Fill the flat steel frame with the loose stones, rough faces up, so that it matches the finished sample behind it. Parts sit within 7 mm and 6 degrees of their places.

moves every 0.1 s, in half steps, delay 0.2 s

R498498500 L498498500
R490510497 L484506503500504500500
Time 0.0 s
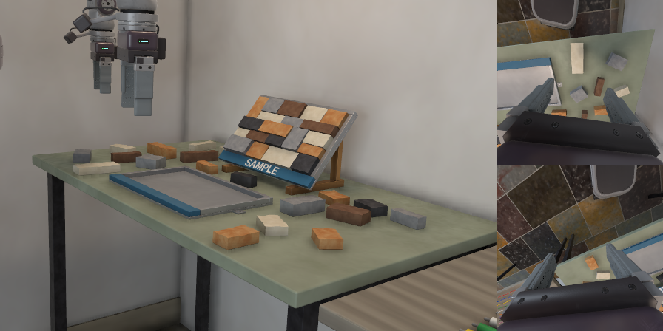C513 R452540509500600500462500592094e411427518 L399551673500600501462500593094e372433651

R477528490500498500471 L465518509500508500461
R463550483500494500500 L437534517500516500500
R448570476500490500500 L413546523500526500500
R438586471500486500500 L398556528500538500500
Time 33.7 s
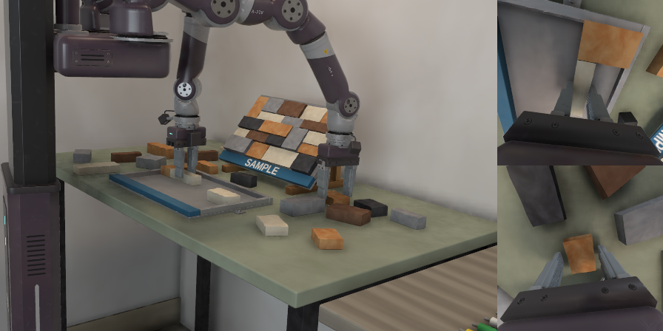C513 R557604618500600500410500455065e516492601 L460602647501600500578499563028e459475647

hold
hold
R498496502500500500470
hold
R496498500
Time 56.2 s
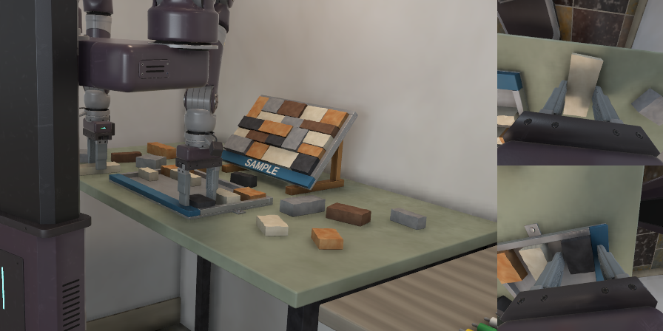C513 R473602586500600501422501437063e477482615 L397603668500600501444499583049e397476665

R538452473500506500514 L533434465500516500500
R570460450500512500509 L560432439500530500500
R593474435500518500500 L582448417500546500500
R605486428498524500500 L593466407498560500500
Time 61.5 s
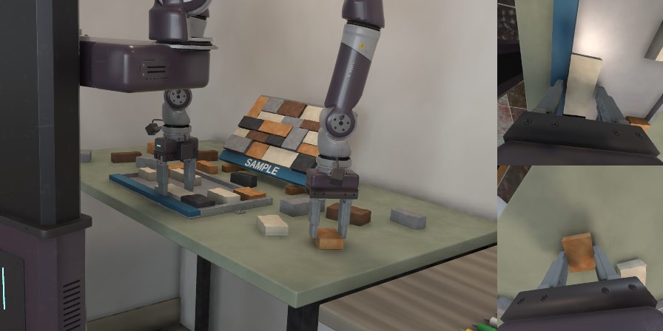C513 R543604541500600500401500487048e546476541 L459602604502600500578498563058e460475605

R492464505 L498462500
R475444518500498500500 L488452521500494500489
R449432538500494500500 L468456559500486500500
R424438560500492500500 L453466592500476500500
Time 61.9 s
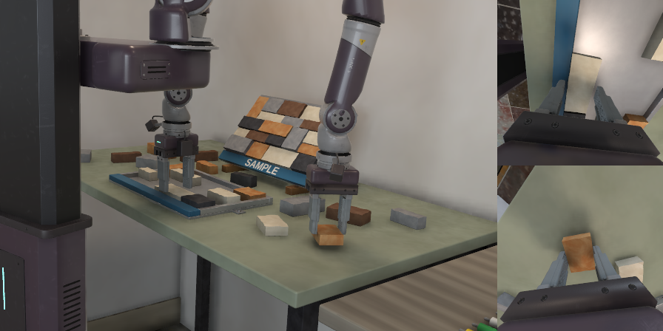C513 R542600541500600500401500487048e545472541 L459598604502600500578499563057e459471605

R408454577500488500500 L444478611500466502500
R398472586502486502500 L441490617500458502500
R396488586502484502500 L441496617500454502500
R398496584502482502500 L443498617502450502500
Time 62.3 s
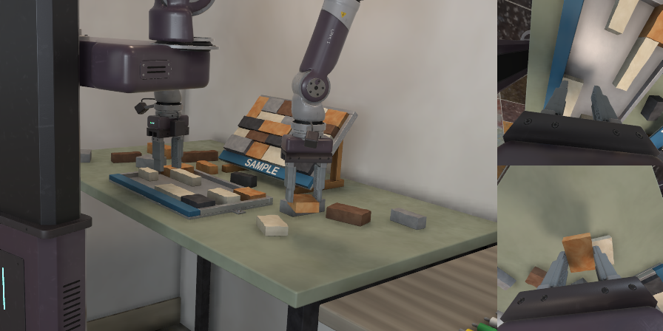C513 R528588554501600499402501481048e539461558 L450590622501600500566499575046e451463624

R396498582502480502500 L441500615502446502500
R394498584502480502500e376506634 L441500615502444500500
R394498584502480502500e357500617 L441500617502444500500
R396500584502480502500e349494592 L443500617500444500500e428514556
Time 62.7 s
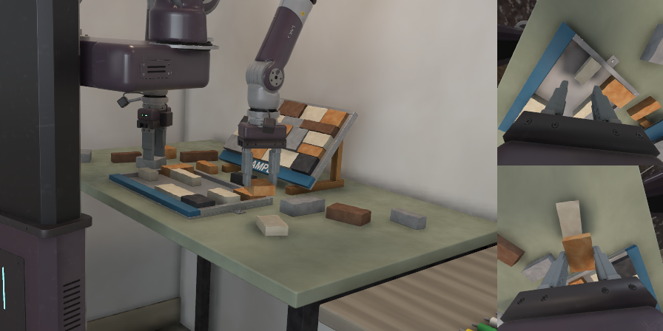C513 R505586573501600499405501468048e521463589 L438590648501600500533500594046e434463645

R396500586500480504500e417496544 L441500617500446500500e427518548
R396498586500480504500e354484537 L439500617502450502500
R396498586500480498500 L441502615502452502500
R396500588502482500500 L444506609502460502500
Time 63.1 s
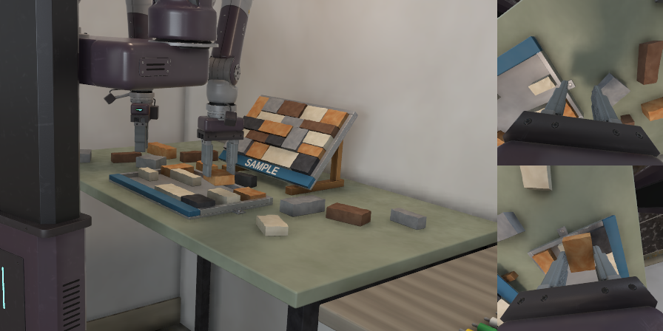C513 R482586593499600500411499454048e488461610 L425590675501600500491501600046e418465658

R400506588502484502500 L451512598502470502500
R412512577500486502500 L463514573502478502500
R432514559502490502500 L479514542502488502500
R450518548502494502500 L490512525502494502500
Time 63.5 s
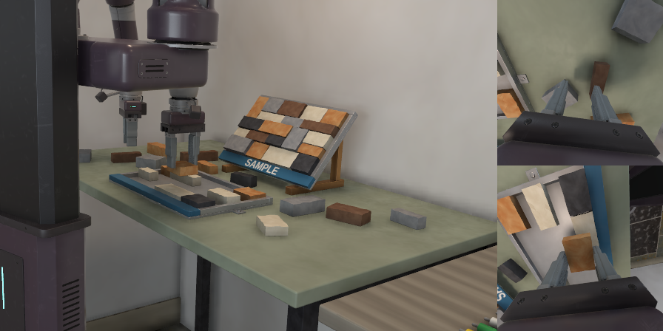C513 R459587612501600500418500442048e459459612 L413592699501600500462501593046e406474666

R461522535502496502500 L495508512
R470522524502496502500 L496504504502498500500
R483516511
R494508504 L500500498
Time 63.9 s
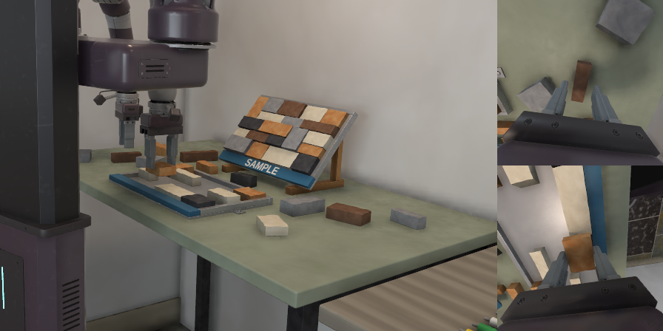C513 R446591623500600500422500438048e449465612 L410595706500600500456500590046e403480668

R500502500500500500500
hold
hold
hold
